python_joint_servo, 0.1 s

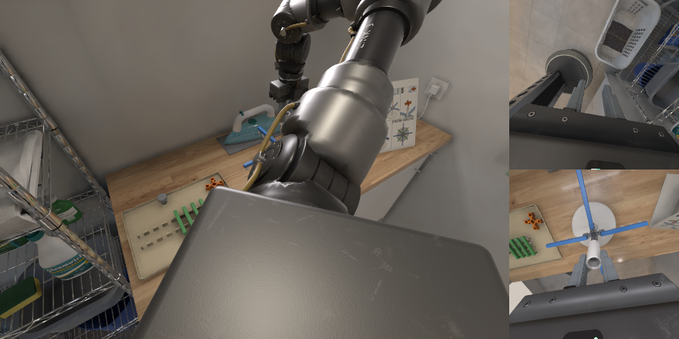R joints 36 123 -64 99 -63 23 -60, 154 -732 1201, -1 1 -100, -67 -74 0, 24. L joints 88 26 -114 128 -71 -16 69, 372 189 1024, 0 0 -100, 87 -50 0, 32. Torso joints 928. Head -74 46. Camera 73 -78 1626, 19 -67 -72, -96 -28 0
right.servo_j([0.621, 2.142, -1.122, 1.720, -1.102, 0.395, -1.048])
right.gripper.move(0.024)
left.servo_j([1.534, 0.462, -1.988, 2.234, -1.242, -0.286, 1.210])
left.gripper.move(0.032)
torso.move(0.928)
head.move(-1.291, 0.801)

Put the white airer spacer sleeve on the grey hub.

right.servo_j([0.646, 2.103, -1.191, 1.719, -1.054, 0.350, -1.036])
right.gripper.move(0.000)
left.servo_j([1.534, 0.460, -1.988, 2.233, -1.242, -0.286, 1.210])
head.move(-1.290, 0.801)
